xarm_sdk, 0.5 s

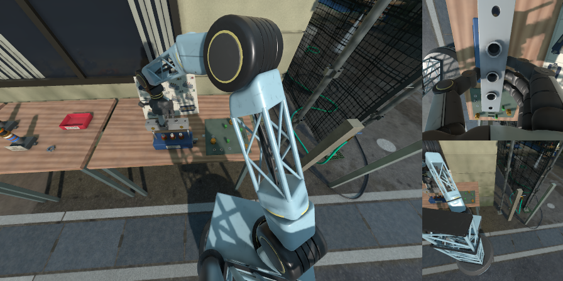R 495 600 1018, 0 0 -100, 96 28 0, 43, tips 0 -34 175, 30 32 178, 0 32 178, -30 32 178. Base. Camera 11 220 1626, 56 13 -82, 23 -97 0
arm.set_servo_cartesian([495.1, 599.7, 1018.2, 179.9, 0.0, 106.5])
arm.set_gripper_position(241)
arm.move_thumb(0.0, -34.1, 174.9)
arm.move_index(30.3, 32.2, 177.6)
arm.move_middle(0.0, 32.3, 177.7)
arm.move_ring(-30.3, 32.4, 177.8)
base.move(0.0, 0.0, 0.0)

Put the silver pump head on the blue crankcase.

arm.set_servo_cartesian([482.1, 588.6, 1017.0, 180.2, 0.1, 106.6])
arm.set_gripper_position(157)
arm.move_thumb(0.0, 8.3, 155.0)
arm.move_index(30.3, 8.2, 170.4)
arm.move_middle(0.0, 8.1, 170.1)
arm.move_ring(-30.3, 8.2, 170.3)
